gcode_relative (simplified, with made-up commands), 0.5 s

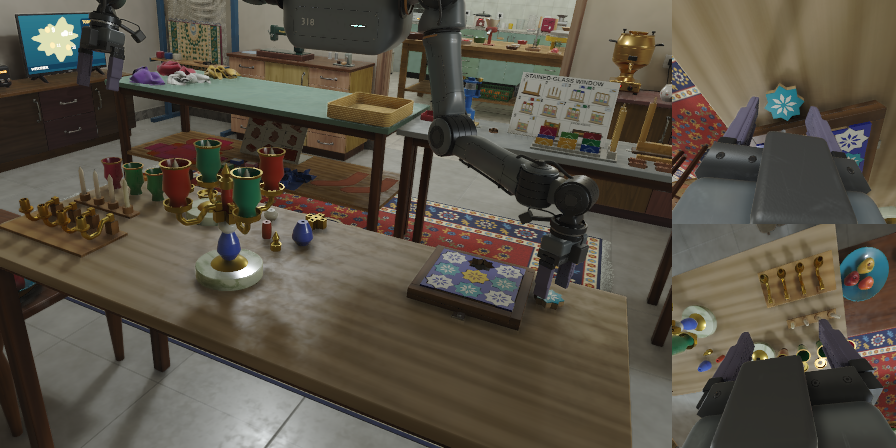R 404 -473 357, 31 -3 -95, -19 -98 -3, 94. L 342 610 42, 0 0 -100, 83 -56 0, 69. Base. Camera 1406 461 605, -86 -28 -42, -33 94 6

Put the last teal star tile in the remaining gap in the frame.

T2 G91 G1 X0.1 Y0.4 Z-13.1
